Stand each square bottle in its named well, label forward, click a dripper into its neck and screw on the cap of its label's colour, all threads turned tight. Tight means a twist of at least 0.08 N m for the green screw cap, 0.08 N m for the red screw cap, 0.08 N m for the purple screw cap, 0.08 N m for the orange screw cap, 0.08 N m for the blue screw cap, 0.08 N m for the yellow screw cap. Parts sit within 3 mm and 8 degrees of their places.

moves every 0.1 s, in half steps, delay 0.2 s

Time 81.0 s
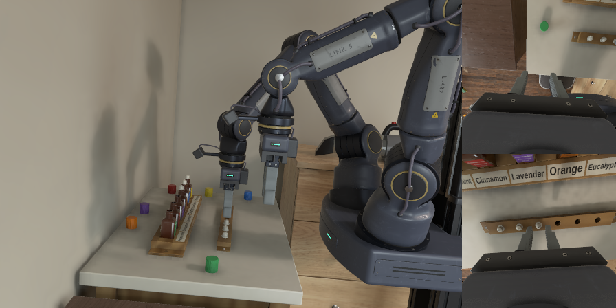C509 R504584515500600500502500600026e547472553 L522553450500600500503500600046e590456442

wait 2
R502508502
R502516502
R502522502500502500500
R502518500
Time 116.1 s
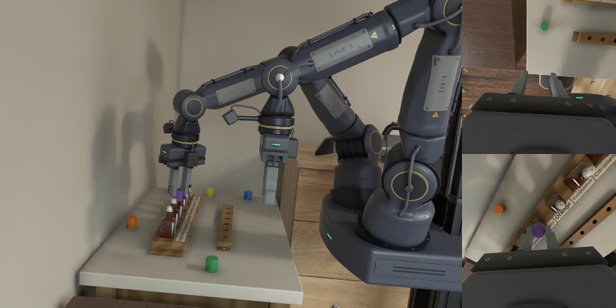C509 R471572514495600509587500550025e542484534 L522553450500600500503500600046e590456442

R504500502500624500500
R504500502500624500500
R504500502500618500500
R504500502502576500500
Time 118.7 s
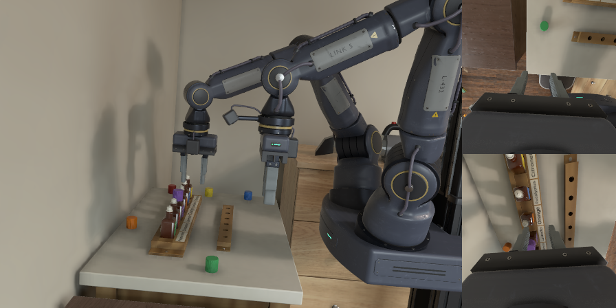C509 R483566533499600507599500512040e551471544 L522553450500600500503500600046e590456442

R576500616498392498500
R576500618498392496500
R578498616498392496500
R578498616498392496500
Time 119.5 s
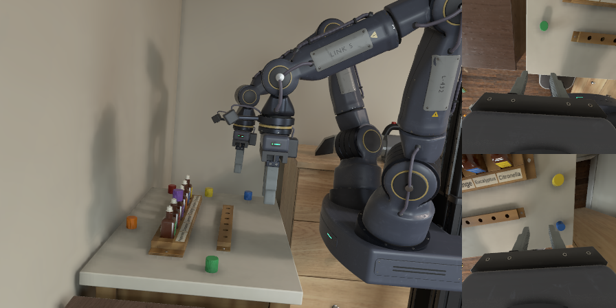C509 R514567580497600500490500600040e575458588 L522553450500600500503500600046e590456442

R531576544502424496500
R515582521502452498500
R507562509500478500500
R502532502
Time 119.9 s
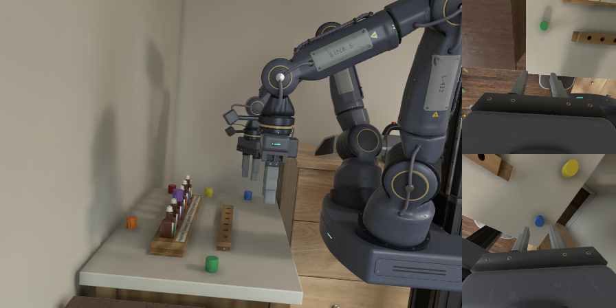C509 R521580590500600500440500580040e571461593 L522553450500600500503500600046e590456442

hold
hold
R502498500
hold
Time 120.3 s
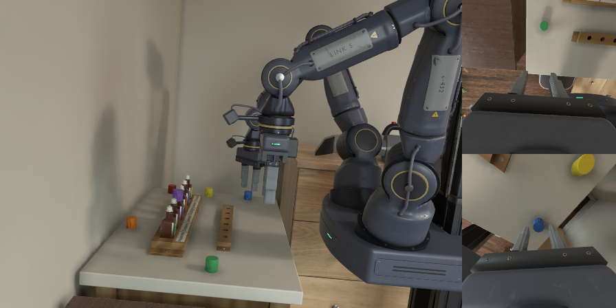C509 R521584591500600500438500578040e567462593 L522553450500600500503500600046e590456442

hold
hold
hold
R500498498
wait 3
R500512498e483504489
R498524498e473510488
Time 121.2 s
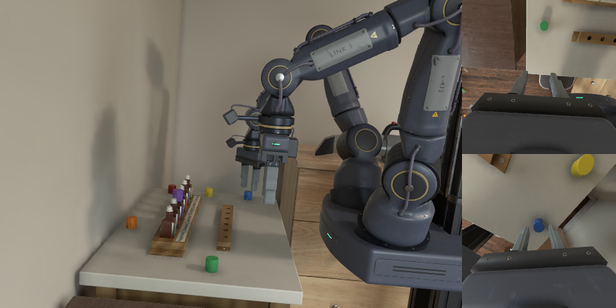C509 R521584590500600500438500578040e567462593 L522553450500600500503500600046e590456442

R500528498e471512492
R502524500e478512498
R504514500502500500500e486506499
hold
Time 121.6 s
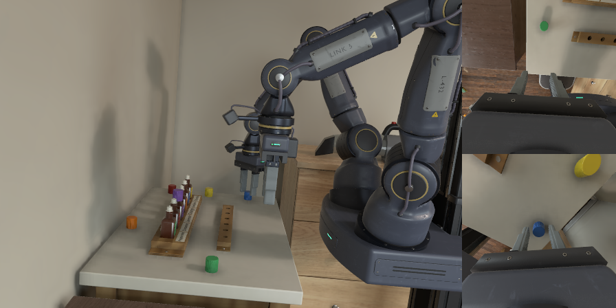C509 R520589590500600500438500578040e562464592 L522553450500600500503500600046e590456442

R500498500500500500500
R500498500500500500475
hold
hold
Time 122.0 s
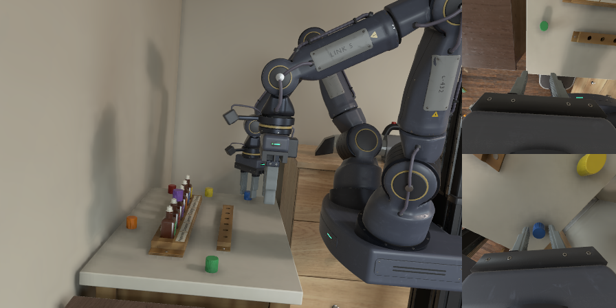C509 R520590590500600500438500578040e561465592 L522553450500600500503500600046e590456442

hold
hold
hold
hold
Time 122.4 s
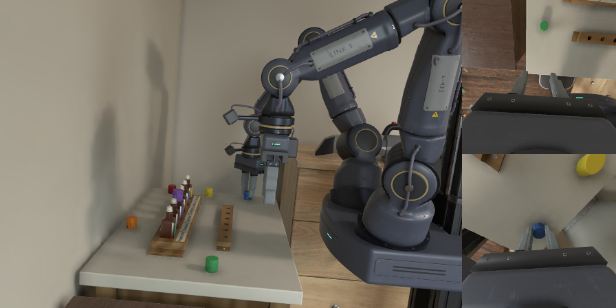C509 R520590590500600500438500578025e561464592 L522553450500600500503500600046e590456442

hold
R502486500
R500466498498496500500
R494432494498474500500
R485404485500448500500
R464392467500416500500
R444400446500394500500
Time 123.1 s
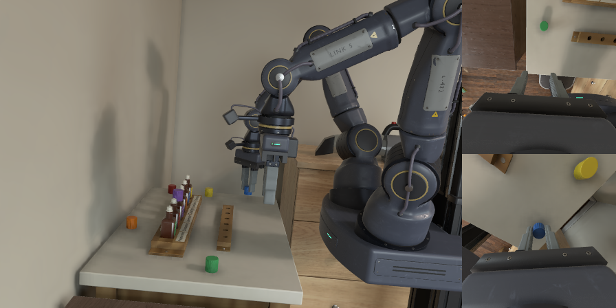C509 R519580589500600500429500570025e571461593 L522553450500600500503500600046e590456442

R421432426500382500500
R410468415500382500500
R402490409500380500500
R402496407500380500500
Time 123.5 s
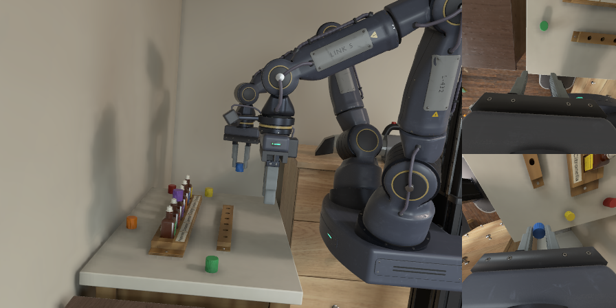C509 R507563578500600500400500504025e567462592 L522553450500600500503500600046e590456442

R402498407500380502500
R404500409498380502500e410554464
R414500418498380502500
R429500433498384502500
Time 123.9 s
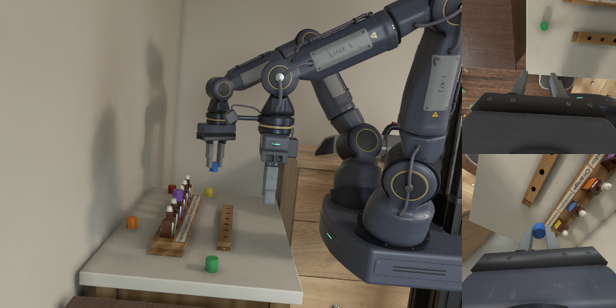C509 R486562559501600500432501427025e548471586 L522553450500600500503500600046e590456442

R451500454500402502500
R472502476500424502500
R489510489500454500500
R498520498500482500500
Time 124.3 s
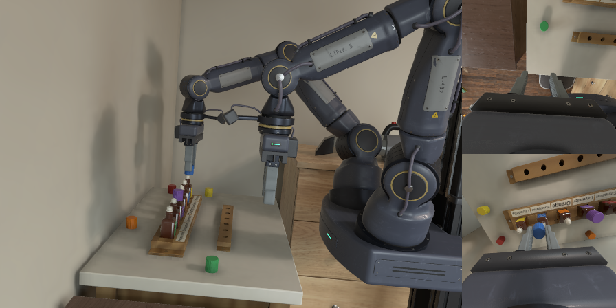C509 R473563546500600500500500400025e538480582 L522553450500600500503500600046e590456442

R502516500
hold
hold
hold
